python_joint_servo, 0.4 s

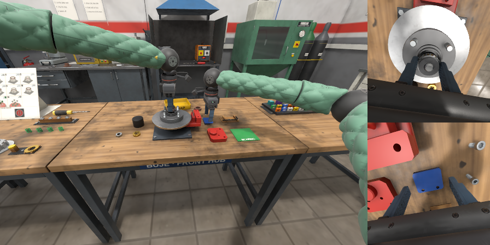R joints 97 46 -91 101 95 -93 -35, 798 -217 43, 0 0 -100, 100 0 0, 78. L joints 124 23 -116 98 -60 75 149, 754 -9 129, 0 0 -100, -99 10 0, 43. Torso joints 478. Base. Head -6 31. Camera 153 -11 409, 85 -9 -53, -10 -99 0
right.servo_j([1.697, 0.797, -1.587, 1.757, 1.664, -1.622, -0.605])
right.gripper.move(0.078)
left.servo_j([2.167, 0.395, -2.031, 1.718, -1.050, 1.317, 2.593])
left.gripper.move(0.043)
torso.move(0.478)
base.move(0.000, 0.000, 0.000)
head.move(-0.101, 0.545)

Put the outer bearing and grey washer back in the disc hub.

left.servo_j([2.157, 0.395, -2.038, 1.726, -1.065, 1.302, 2.601])
left.gripper.move(0.033)
